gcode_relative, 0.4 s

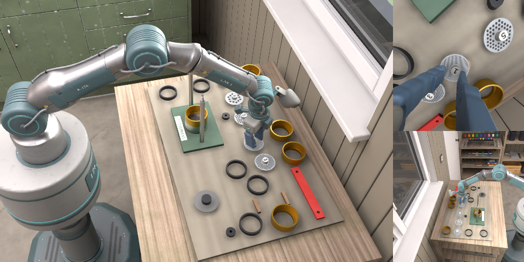R 748 70 56, 9 9 -99, 68 72 13, 28. Base. Camera 492 -837 1182, 3 64 -77, 100 -4 0

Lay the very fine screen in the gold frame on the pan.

G91 G1 X-1.7 Y11.2 Z-9.0
